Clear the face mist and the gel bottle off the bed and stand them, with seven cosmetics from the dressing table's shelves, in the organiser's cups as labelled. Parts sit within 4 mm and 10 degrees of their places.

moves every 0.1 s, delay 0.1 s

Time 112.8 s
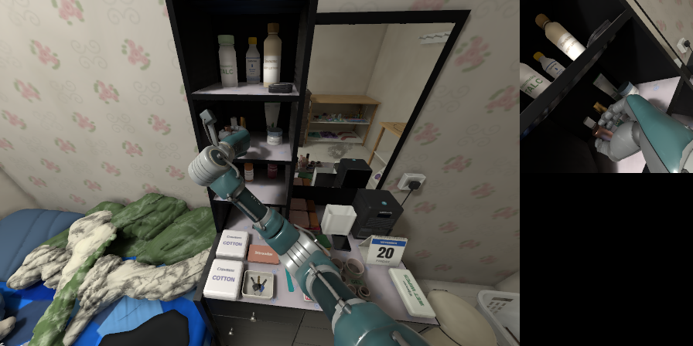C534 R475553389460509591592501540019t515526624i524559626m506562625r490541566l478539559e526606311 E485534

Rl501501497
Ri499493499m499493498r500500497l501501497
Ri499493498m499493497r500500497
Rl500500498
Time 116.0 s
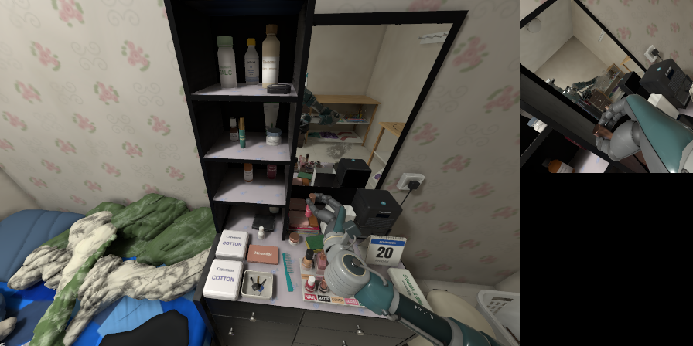C534 R544597351449506586586500551016t515529624i524559625m506560625r490543555l478542550e608605246 E485534

R546532480499498499500e472521419
R548536476500498499500e459523422
R544538470500497500500e450522431
R539540466499496500500e449518443
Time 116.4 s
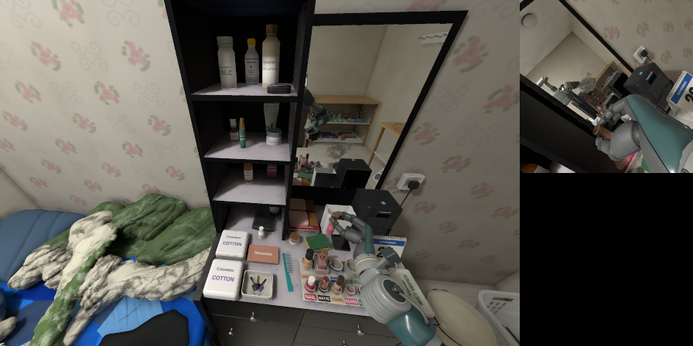C534 R564612343446507584584500554016t515529624i524559625m506560625r490543555l478542550e597613213 E485534

R531542463500496500500
R524545461501496500500
R514547465500497499500
R506547472500498499500
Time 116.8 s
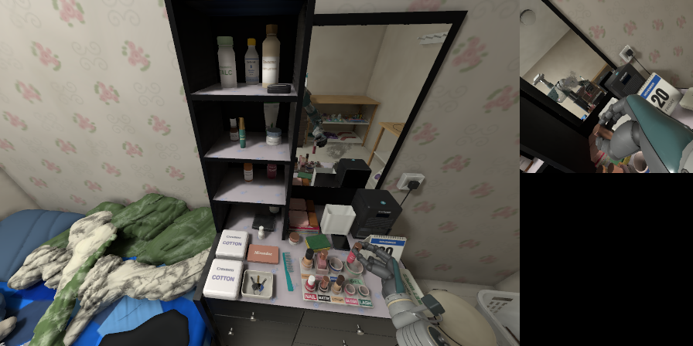C534 R578630327441508581581500559016t515529624i524559625m506560625r490543555l478542550e576618193 E485534

R500539483500498500500
R498528493
R499516499
hold
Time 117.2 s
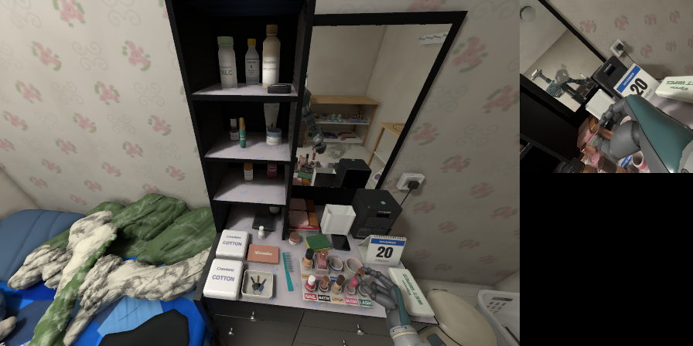C534 R580647318440508579580500561016t515529624i524559625m506560625r490543555l478542550e564623191 E485534

hold
hold
hold
hold
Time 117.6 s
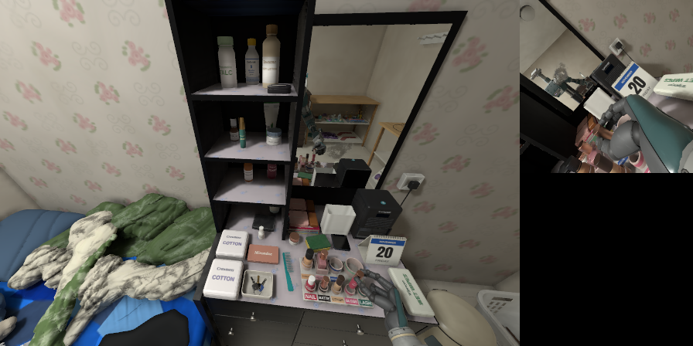C534 R580648318439508579579500561016t515529624i524559625m506560625r490543555l478542550e564624191 E485534

R499500502
Rt500513497
hold
hold
hold
